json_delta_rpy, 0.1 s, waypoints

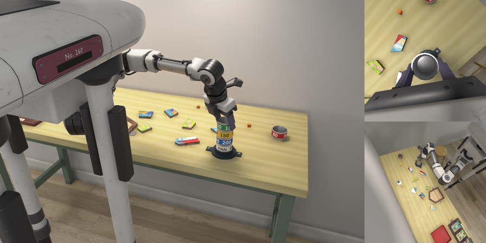R 599 -298 127, 30 -19 -93, -53 -85 0, 57. Base. Camera -331 -491 663, 81 31 -49, 35 -94 -1

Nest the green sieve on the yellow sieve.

{"arm": {"position": {"x": -0.1, "y": 0.0, "z": 0.0}, "rotation": {"roll": 0.2, "pitch": 0.7, "yaw": 0.1}, "grip": 0.65}, "base": {"forward": 0.3, "left": -0.2, "turn_left": 0.0}}
